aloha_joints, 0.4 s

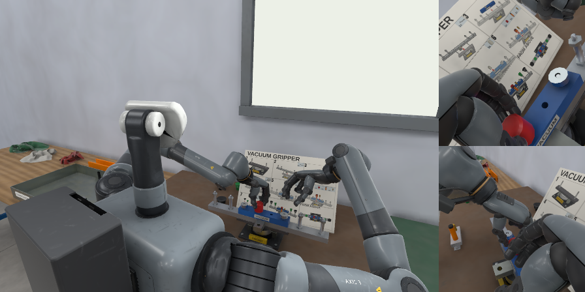R joints 46 58 -14 102 119 -92 6, 495 -148 232, -53 31 -79, 51 86 0, 35, tips 17 21 124, 26 73 125, 6 73 125, -13 40 67. L joints 96 58 -89 126 57 -64 85, 533 -11 141, 2 -2 -100, -96 26 -3, 25, tips 16 -25 123, 25 -67 125, 6 -67 124, -14 -42 56. Torso joints 589. Base. Camera -212 -370 648, 76 56 -31, 59 -81 -1
[1.668, 1.015, -1.559, 2.204, 1.000, -1.121, 1.484, 0.26, 0.016, -0.025, 0.123, 0.025, -0.067, 0.125, 0.006, -0.067, 0.124, -0.014, -0.042, 0.056, 0.804, 1.009, -0.244, 1.787, 2.076, -1.612, 0.101, 0.37, 0.017, 0.021, 0.124, 0.026, 0.073, 0.125, 0.006, 0.073, 0.125, -0.013, 0.040, 0.067, 0.589, 0.000, 0.000, 0.000]

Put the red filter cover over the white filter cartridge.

[1.656, 1.045, -1.554, 2.204, 1.020, -1.048, 1.363, 0.11, 0.021, -0.057, 0.111, 0.023, -0.047, 0.118, 0.006, -0.050, 0.117, -0.013, -0.042, 0.057, 0.805, 1.009, -0.245, 1.787, 2.076, -1.612, 0.103, 0.36, 0.017, 0.021, 0.124, 0.026, 0.073, 0.125, 0.006, 0.073, 0.125, -0.013, 0.041, 0.066, 0.589, 0.000, 0.000, 0.000]
